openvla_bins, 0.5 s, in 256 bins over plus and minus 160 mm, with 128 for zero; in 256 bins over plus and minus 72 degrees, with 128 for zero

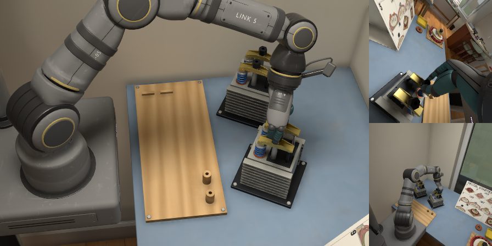R 187 25 1157, 5 55 84, -36 79 -50, 6, tips 14 27 104, 13 51 106, 6 38 53. Base. Camera 1071, 0 -64 -77

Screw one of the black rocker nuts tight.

128 128 128 127 174 183 0 127 127 128 128 128 128 128 128 128 128 128 128
